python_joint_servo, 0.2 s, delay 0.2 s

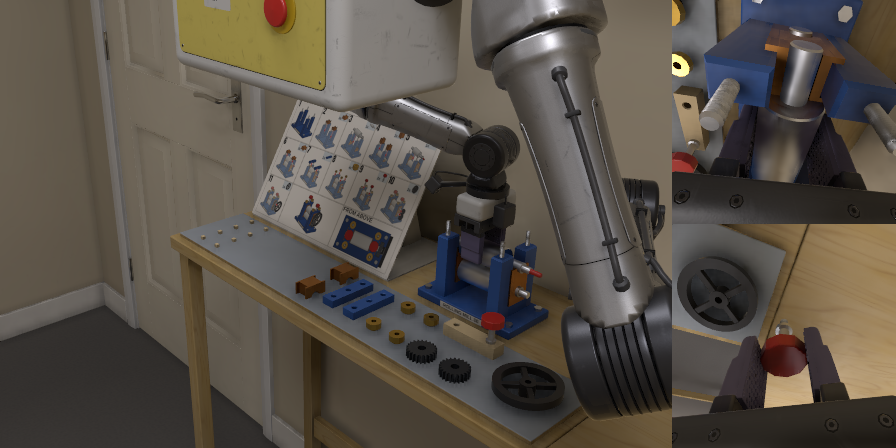R joints -14 33 -21 123 25 -96 4, 273 -261 138, 0 1 -100, 50 -87 0, 34. L joints 47 20 -90 90 49 -77 -15, 404 36 106, -1 0 -100, 100 -1 -1, 42. Torso joints 625. Base. Camera -568 -680 668, 61 68 -40, 75 -67 1
right.servo_j([-0.240, 0.582, -0.359, 2.153, 0.435, -1.668, 0.065])
right.gripper.move(0.034)
left.servo_j([0.815, 0.346, -1.567, 1.576, 0.853, -1.345, -0.263])
left.gripper.move(0.042)
torso.move(0.625)
base.move(0.000, 0.000, 0.000)

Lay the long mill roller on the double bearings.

right.gripper.move(0.000)
left.servo_j([0.814, 0.346, -1.567, 1.575, 0.852, -1.345, -0.263])
left.gripper.move(0.053)
